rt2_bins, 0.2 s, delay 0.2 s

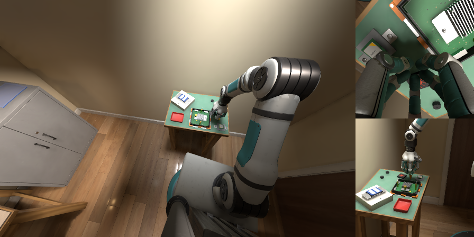R 556 80 68, 0 0 -100, 100 7 0, 16, tips 0 -17 145, 15 -5 144, 9 13 144, -9 12 144, -14 -5 144. Camera 7 208 834, 48 16 -86, 31 -95 0

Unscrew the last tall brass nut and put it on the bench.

0 125 143 132 127 128 56 214 128 128 128 128 128 128 128 128 128 128 128 128 128 128 128
